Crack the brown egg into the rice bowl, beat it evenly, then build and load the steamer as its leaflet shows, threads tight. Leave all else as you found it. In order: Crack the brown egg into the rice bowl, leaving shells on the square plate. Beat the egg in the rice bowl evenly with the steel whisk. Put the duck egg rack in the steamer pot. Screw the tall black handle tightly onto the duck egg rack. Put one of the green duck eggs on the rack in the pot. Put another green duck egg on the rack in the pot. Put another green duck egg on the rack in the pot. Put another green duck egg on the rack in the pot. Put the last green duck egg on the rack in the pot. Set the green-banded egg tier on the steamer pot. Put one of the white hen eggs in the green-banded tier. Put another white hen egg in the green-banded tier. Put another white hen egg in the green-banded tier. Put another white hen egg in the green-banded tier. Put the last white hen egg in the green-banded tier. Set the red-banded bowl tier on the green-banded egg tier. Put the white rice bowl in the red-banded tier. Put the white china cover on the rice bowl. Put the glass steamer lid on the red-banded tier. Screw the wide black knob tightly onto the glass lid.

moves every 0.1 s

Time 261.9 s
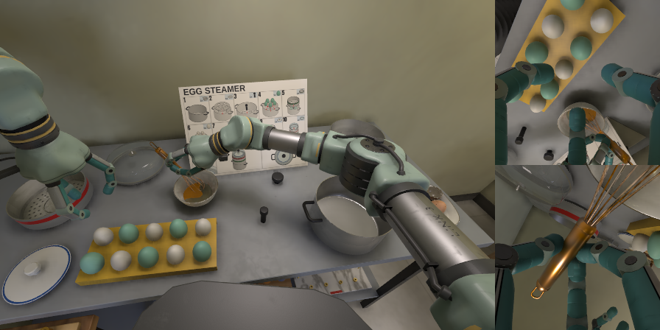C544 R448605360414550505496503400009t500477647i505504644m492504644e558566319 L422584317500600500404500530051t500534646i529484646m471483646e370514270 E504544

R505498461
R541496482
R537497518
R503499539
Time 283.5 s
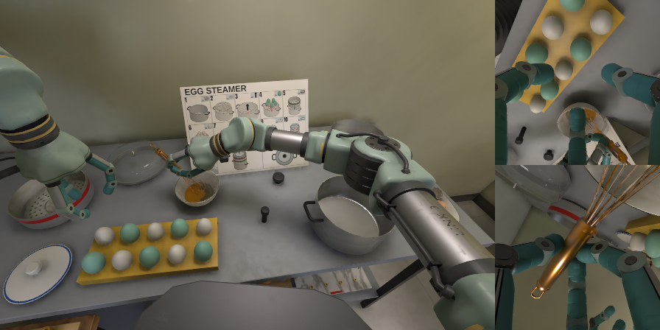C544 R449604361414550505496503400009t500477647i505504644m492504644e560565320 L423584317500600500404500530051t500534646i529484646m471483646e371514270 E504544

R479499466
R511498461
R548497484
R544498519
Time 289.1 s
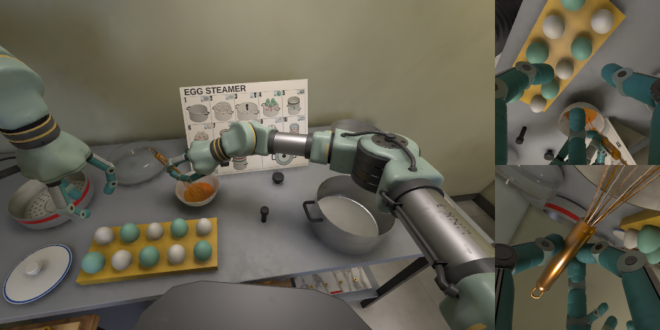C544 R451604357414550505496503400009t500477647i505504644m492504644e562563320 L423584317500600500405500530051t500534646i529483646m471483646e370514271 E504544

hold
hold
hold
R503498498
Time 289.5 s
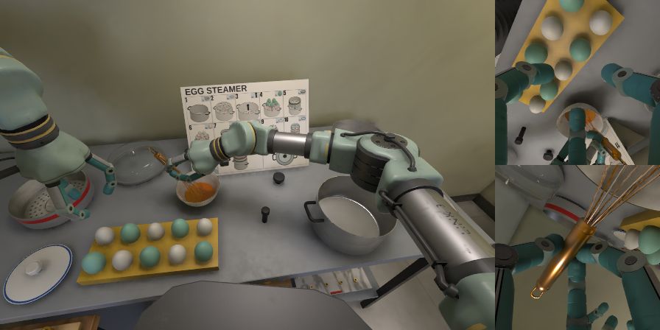C544 R451604356414550505496503400009t500477647i505504644m492504644e563563320 L423584317500600500404500530051t500534646i529484646m471483646e371514270 E504544

hold
R503499500
hold
hold
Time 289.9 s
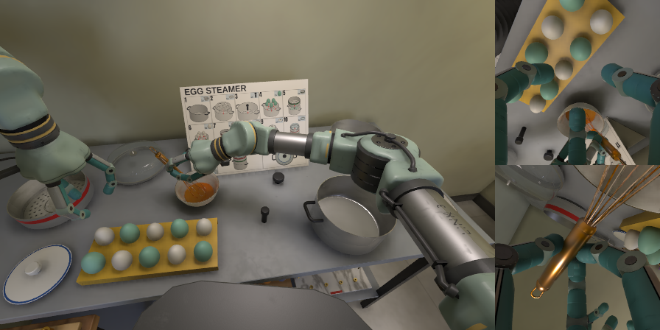C544 R451604357414550505496503400009t500477647i505504644m492504644e563564320 L423584317500600500404500530051t500534646i529484646m471483646e371514270 E504544

hold
hold
hold
R500498512
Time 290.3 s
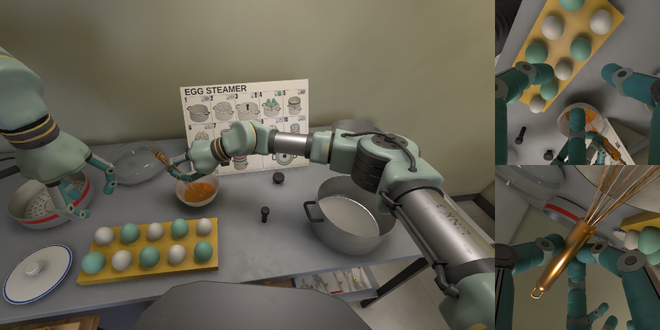C544 R451604357414550505496503400009t500477647i505504644m492504644e563564320 L423584317500600500404500530051t500534646i529484646m471483646e371514270 E504544

R496498519
R484498498
R479499466
R510498462
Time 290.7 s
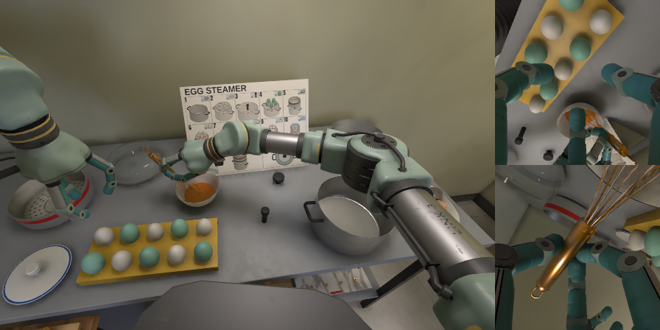C544 R446605354414550505496503400009t500477647i505504644m492504644e559564319 L423584317500600500404500530051t500534646i529484646m471483646e371514270 E504544

R546497484
R543498519
R508498539
R472499539
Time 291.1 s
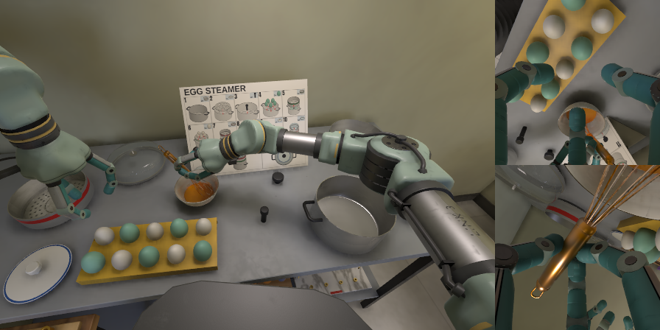C544 R454604361413550505496504400009t500477647i505504644m492504644e566564319 L422584317500600500405500530051t500534646i529483646m471483646e370514271 E504544

R460499501
R466499460
R507498453
R550496478
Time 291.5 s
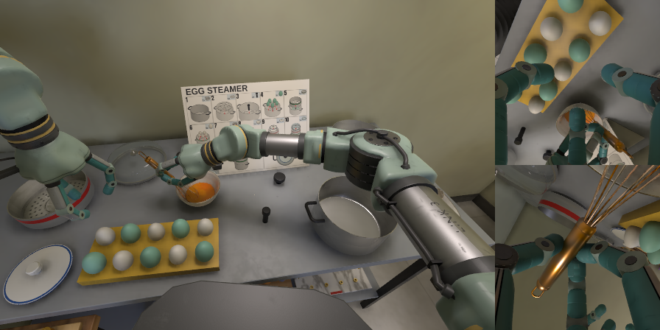C544 R449604352414550505496504400009t500477647i505504644m492504644e561562320 L423584317501600500404501529051t500534646i529484646m471483646e372514270 E504544

R548497516
R512498538
R473500542
R460500506
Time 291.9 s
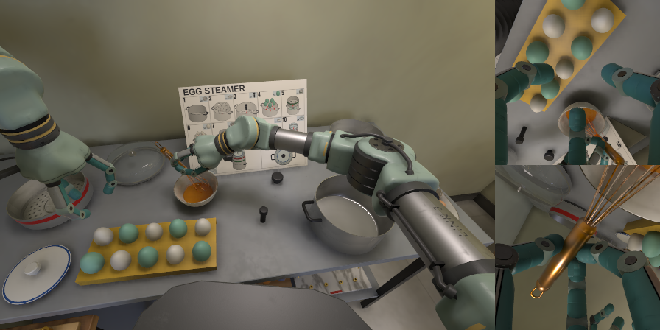C544 R451604363413550505496503400009t500477647i505504644m492504644e561565319 L422584317500600500404500530051t500534646i529484646m471483646e370514270 E504544

R464499463
R503497452
R548496474
R551497512
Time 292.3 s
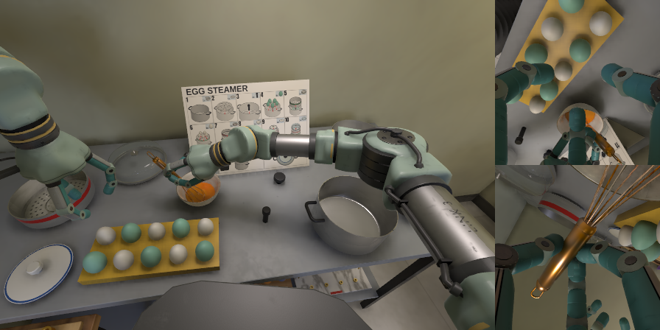C544 R455604352414550506496504400009t500477647i505504644m492504644e566561320 L423584317501600500404500530051t500534646i529484646m471483646e372514271 E504544

R516499537
R475500544
R460500511
R462499466
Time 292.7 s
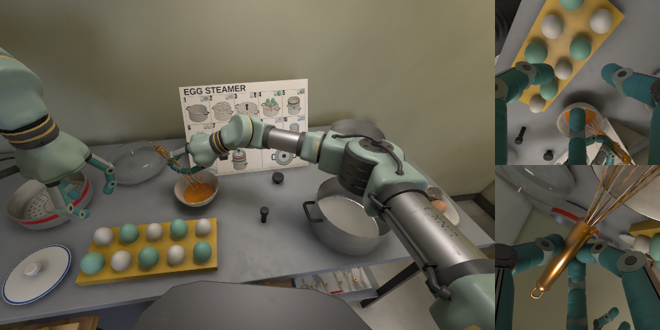C544 R448605361414550505496503400009t500477647i505504644m492504644e558566319 L422584317500600500404501530051t500534646i529484646m471483646e371514270 E504544

R499497451
R545496471
R553497510
R520499536
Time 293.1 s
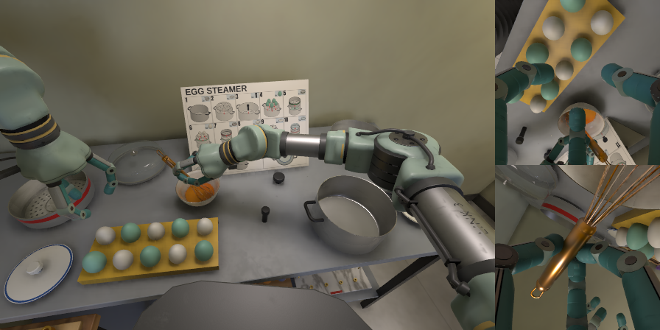C544 R457604355414550506495504400009t500477647i505504644m492504644e570561320 L423584317500600500404500530051t500534646i529484646m471483646e371514271 E504544

R478499546
R460500515
R461499469
R494498450
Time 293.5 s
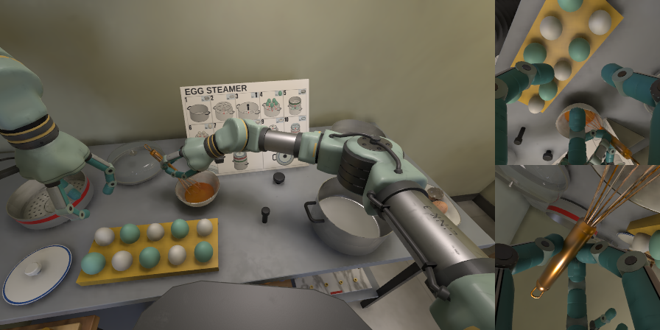C544 R445605356414551505496503400009t500477647i505504644m492504644e558565319 L423584317501600500404501530051t500534646i529484646m471483646e372514269 E504544

R542496468
R554497506
R525498534
R482499547
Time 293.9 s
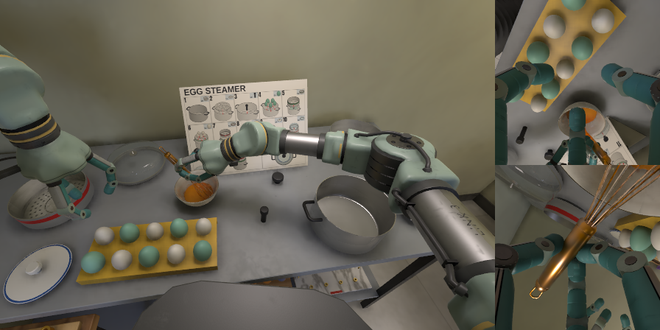C544 R455604359413550506496504400009t500477647i505504644m492504644e568563319 L422583317500600500405500530051t500534646i529483646m471483646e370514271 E504544

R461500519
R460499473
R489498450
R537496466
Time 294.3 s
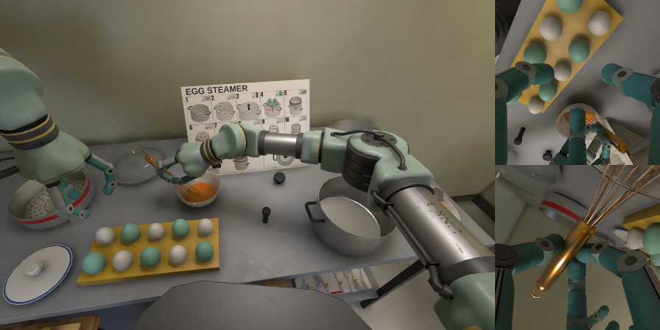C544 R447604352414550505496504400009t500477647i505504644m492504644e560562320 L423584317501600500404501529051t500534646i529484646m471483646e372514270 E504544

R555497502
R529498532
R486499546
R462500523
